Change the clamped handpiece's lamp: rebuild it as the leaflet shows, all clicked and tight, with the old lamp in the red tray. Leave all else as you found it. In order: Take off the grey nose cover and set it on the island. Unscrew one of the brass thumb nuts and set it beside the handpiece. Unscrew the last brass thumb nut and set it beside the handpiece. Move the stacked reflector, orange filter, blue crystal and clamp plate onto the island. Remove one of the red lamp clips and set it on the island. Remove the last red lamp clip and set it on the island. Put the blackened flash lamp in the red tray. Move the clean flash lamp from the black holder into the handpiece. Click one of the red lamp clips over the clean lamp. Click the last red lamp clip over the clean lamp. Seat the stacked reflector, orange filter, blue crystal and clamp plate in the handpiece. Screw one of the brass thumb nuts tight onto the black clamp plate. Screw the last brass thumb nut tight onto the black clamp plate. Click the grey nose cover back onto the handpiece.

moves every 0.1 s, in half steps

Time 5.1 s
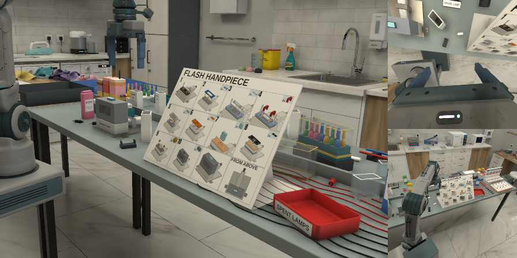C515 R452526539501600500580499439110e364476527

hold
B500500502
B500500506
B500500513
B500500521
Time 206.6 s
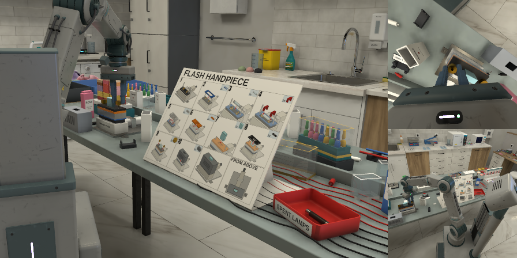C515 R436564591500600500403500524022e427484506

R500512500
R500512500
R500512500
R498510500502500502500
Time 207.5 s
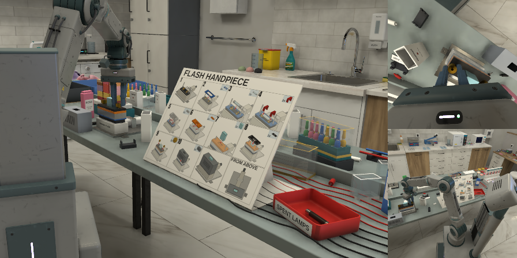C515 R436566591500600500403500524021e427484506

hold
hold
R500502500500548502500
R498502500500598500500
R498502500500626500500
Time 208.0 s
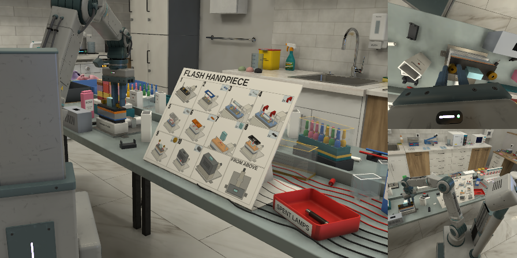C515 R436566591500600500421500562021e425484506

R498502500500630500500
R498502500500630500500
R498502502500630500500
R498502502500628500500
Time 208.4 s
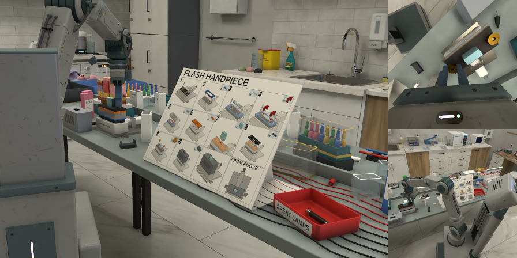C515 R436566590500600500500500600021e422483507

R498502502500628500500
R498502502498628500500
R498502502498630500500
R498504504500630500500
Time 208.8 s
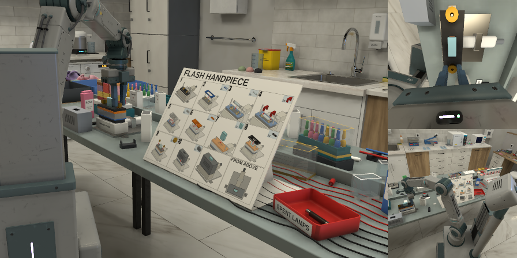C515 R436566590500600500578500563021e418483507

R498504504500630500500
R498504504500630500500
R498504504500628500500
R498504504500628500500
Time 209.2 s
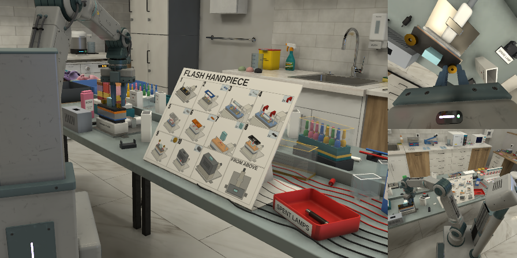C515 R436566590500600500598500479021e415483508

R500504504500630500500
R500504504500630500500
R500504504500630498500
R500504504500630498500
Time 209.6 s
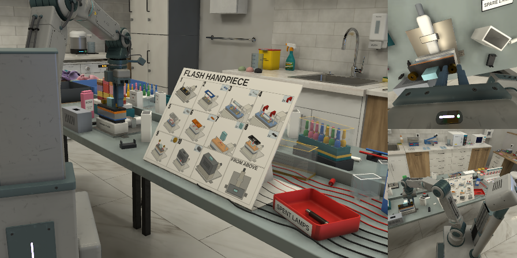C515 R436566590500600500544500410021e412483509

R500504504500628500500
R500504502500628500500
R500504502500630500500
R500504502498630498500
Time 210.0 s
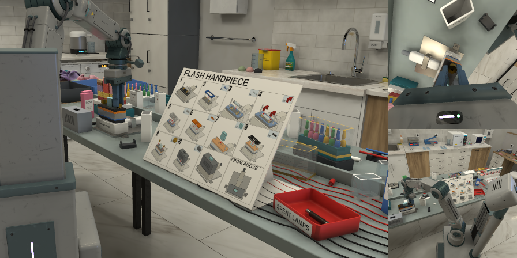C515 R436566590500600500457500410021e408484510

R500504502498630500500
R500504502498628500500
R500504502500628500500e486502506
R500504502498630498500
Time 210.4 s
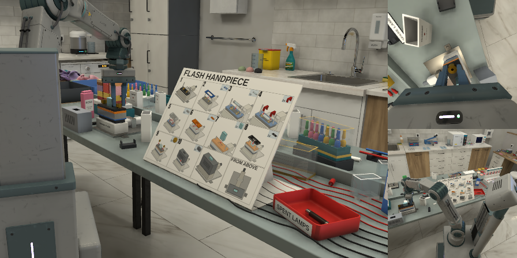C515 R436566590500600500403500477021e405484511

R500504502498622500500
R498504502500580500500
hold
R498504502500506500500
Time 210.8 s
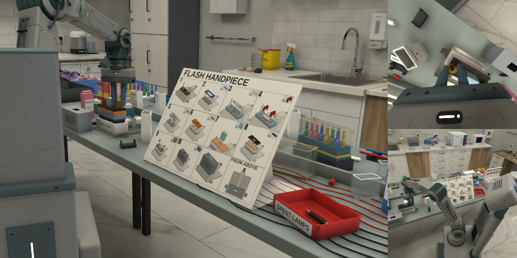C515 R436566590500600500403500524021e402485512

hold
hold
R500500500
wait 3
R500500500500500500511
hold
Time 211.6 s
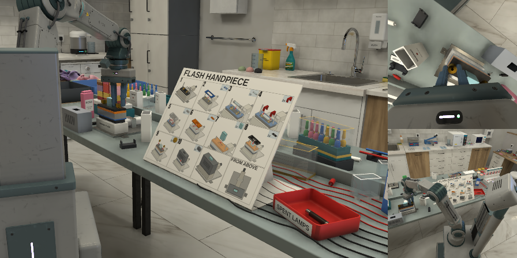C515 R436566590500600500403500524030e402485512

hold
R500500500
R500500500500480500500
R498502500500434500500
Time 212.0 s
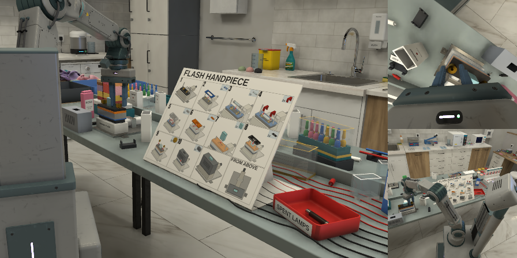C515 R436567591500600500402500520032e403485512

R500502500500394500500
R500502500500374502500
R500500500502372502500
R500500500502372502500
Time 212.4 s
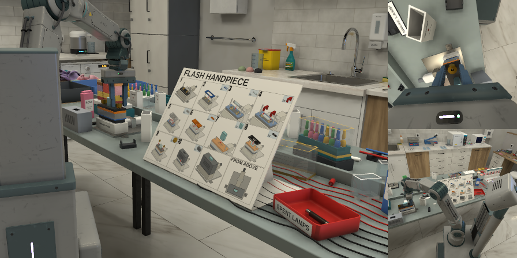C515 R436567591500600500417500444032e406484511

R500500500502370500500
R500500500500370500500
R500500500500372500500
R500498500500372500500
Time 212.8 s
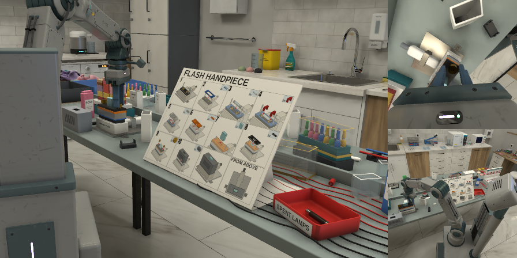C515 R436567591500600500493500400032e410484510

R500500500500370500500
R500500500500370502500
R500500500500372502500
R502498500500372502500
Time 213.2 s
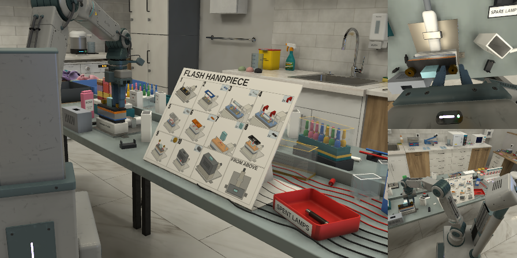C515 R436567591500600500573500432032e413483509

R500498498500372500500
R500500498502370500500
R500500500502370500500
R502500500500372500500
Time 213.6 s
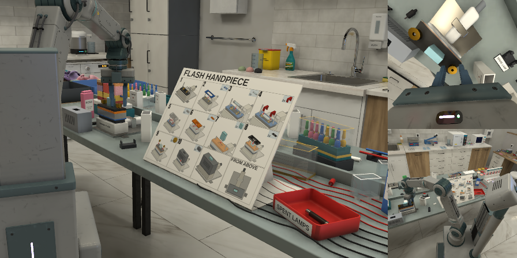C515 R436567590500600500599500515032e416483508

R500500500500372500500
R500500500500372500500
R500500500500370500500
R500500500500370500500
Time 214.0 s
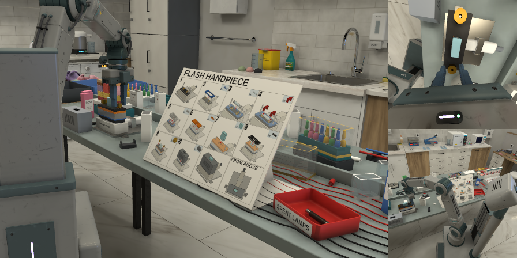C515 R436567590500600500550499587032e418483507

R500500500500370502500e524502495
R500500500500372502500
R502500500500390500480
R500500500500436500500
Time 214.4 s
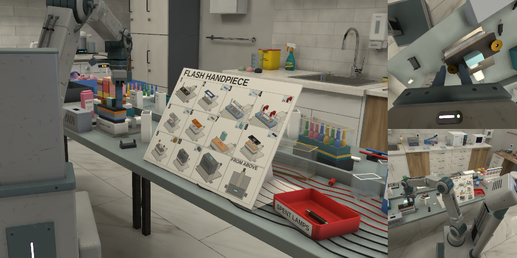C515 R436567591500600500467500594030e423484507

R498498498500478500500
R498498500
R498498500500518500500
R498498500500564500500
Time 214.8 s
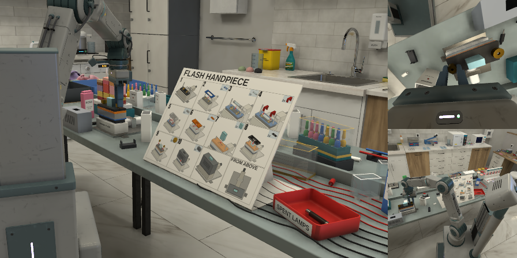C515 R436567590500600500461500592020e423484507

R498498500500606500500
R498498500500626500500
R498500500500630498500
R498500502500630498500
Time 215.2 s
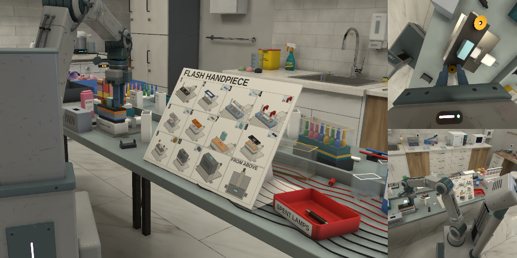C515 R436567590500600500538500592020e420483507

R498500502500630500500
R500500502500630500500
R500500502500630500500
R500500504500630500500
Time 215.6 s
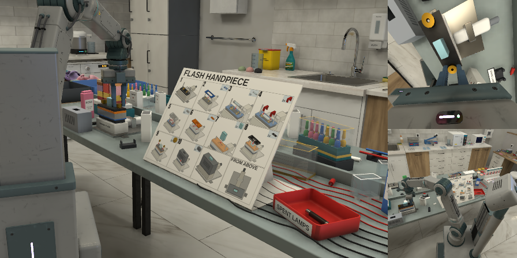C515 R436567590500600500596500527020e416483508

R500500504500630500500
R500500504500630500500
R500500504500630500500
R502500504498630500500
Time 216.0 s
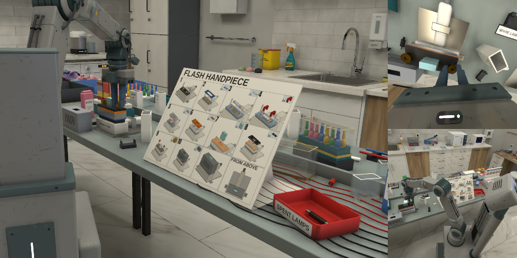C515 R436567590500600500581500442020e413483509

R502500504498628500500
R502500502500628498500
R502500502500630498500
R502500502498630498500
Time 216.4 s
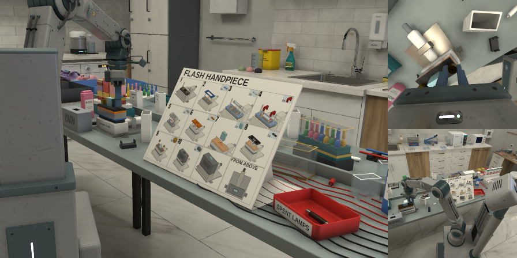C515 R436567590499600500505500400020e410484510

R502500502498630498500
R502500500498630498500
R502500500498610498500
R502500500500564500500
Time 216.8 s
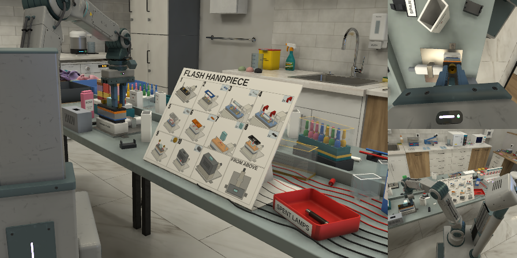C515 R436567590500600500433500426020e406484511

R502500500500524500500
hold
hold
R502500500500498500512
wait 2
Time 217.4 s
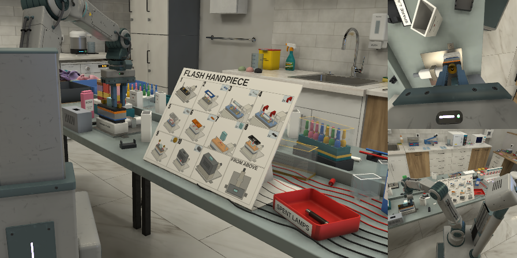C515 R436567591500600500421500439020e406484511

hold
hold
hold
R498500500500496500500
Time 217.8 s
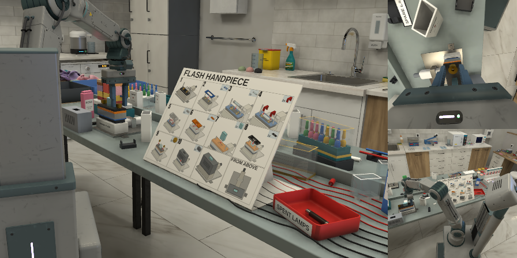C515 R436567590500600500421500439032e406484511

R498500500500460500500
R500500500500412500500
R502500500500380500500
R500500500500372500500
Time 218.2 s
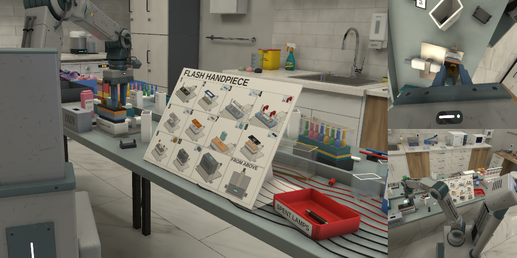C515 R436567590500600500460500408032e408484511

R500498500500372500500
R500498498500372502500
R502500498500372502500
R500500500502370500500e524498493
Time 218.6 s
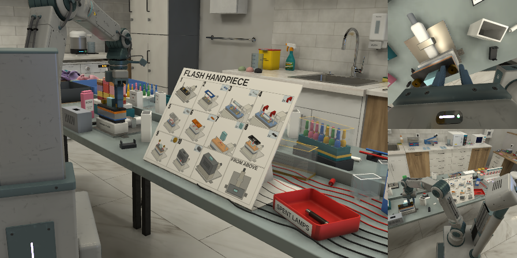C515 R436567590500600499547500411032e411484510

R500500500502370500500
R500498500500372500500
R500500500500372500500
R498500500500370502500
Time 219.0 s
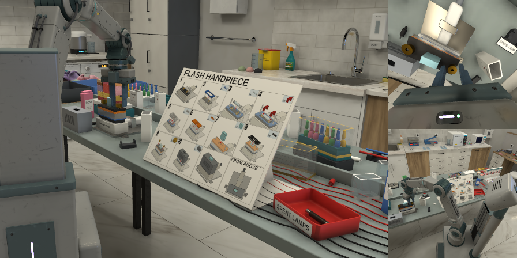C515 R436567591500600500598500481032e415483508

R500500498500370502500
R500500500500372500500
R500502502500372500500
R500500500500372500500
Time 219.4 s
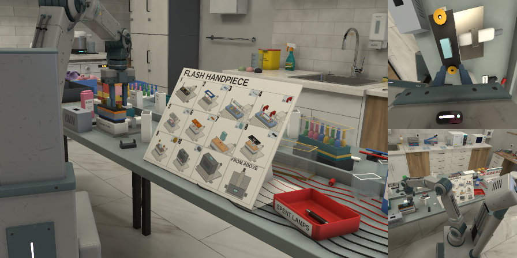C515 R436567590500600500576500565032e418483508

R500500500500370500500
R500498500502370500500
R500500500500372502500
R502500500500372502500
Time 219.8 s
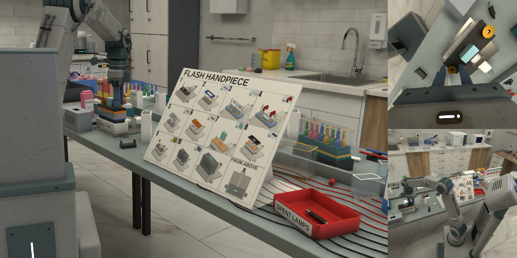C515 R436567590500600500496500600032e421483507

R500500500500370500500
R500500500502374500480
R500500500500412500500
R500500500500460500500
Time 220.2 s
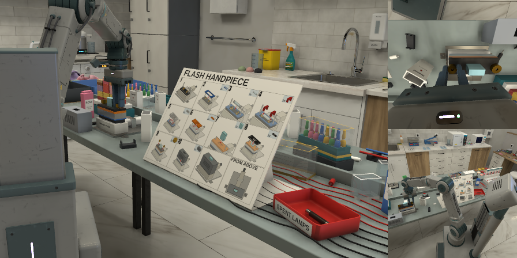C515 R436567590500600500425500566021e424484506

hold
R500500500500502500500
R500500500500540500500
R500500500500588500500
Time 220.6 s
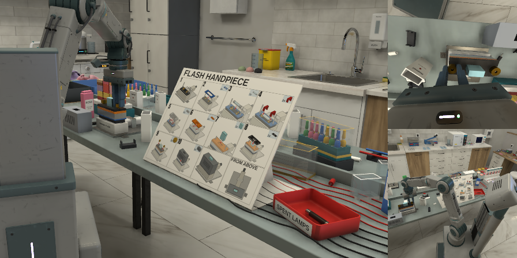C515 R436567590500600500428500570021e424484507

R500500500500620500500
R500500500500628500500
R500500500500630500500
R500500500500630498500
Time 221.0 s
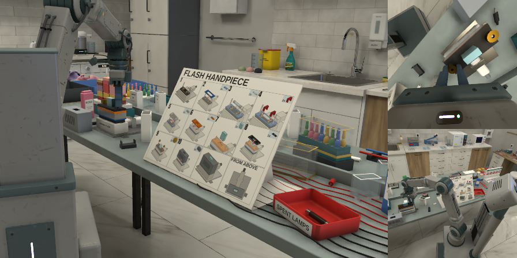C515 R436567590500600500506500600020e420483507

R500500502500630498500
R500500502498628500500
R500500502500628500500
R500500502500628500500
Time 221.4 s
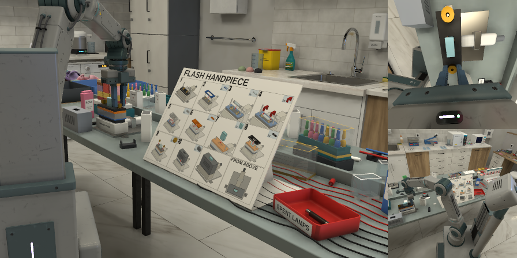C515 R436567590500600500582500558020e417483508

R500500502500630500500
R500500502500630500500
R500500502498630500500
R500500502498628500500e492502506
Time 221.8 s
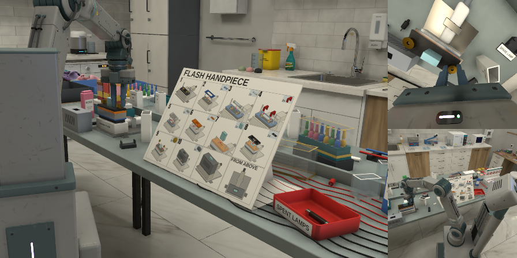C515 R436567590500600500596500472020e414483509

R500500502498628498500
R502500502500630498500
R502500502500630498500
R502500502500630498500
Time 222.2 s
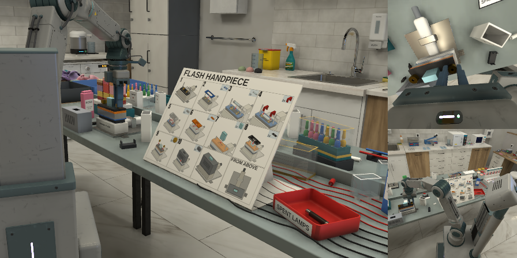C515 R436567590500600500537500407020e411484509

R502502502500628498500
R502502502498628498500
R502502502498628498500
R502502500498626498500
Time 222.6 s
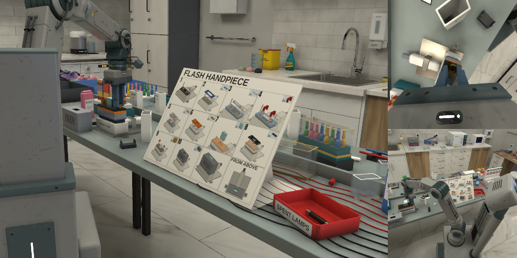C515 R436567590500600500461500408020e408484510

R502502500500590500500
R502502500500542500500
hold
hold
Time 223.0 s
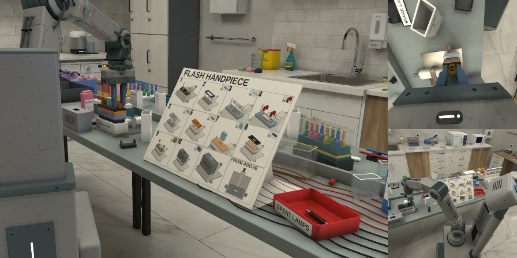C515 R436567590500600500421500439020e406484511

R502502500498500500512
hold
R500500500500496500500
R498498500502458500500
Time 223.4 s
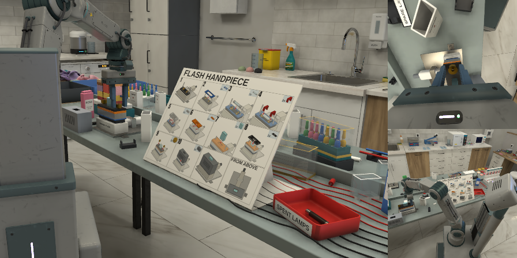C515 R436567590500600500421499438032e406484511

R500498500502412500500
R502500500500380500500
R500500500500372500500
R498500500500370500500
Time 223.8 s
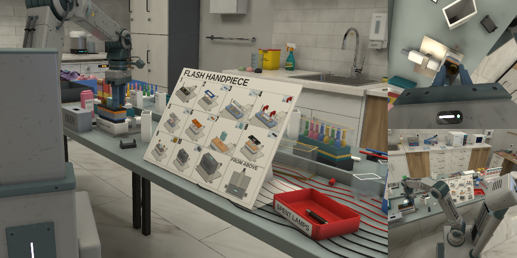C515 R436567590500600500482500402032e409484510

R498500500500372502500
R500498500500372502500
R502498500502372502500
R500498500502370500500
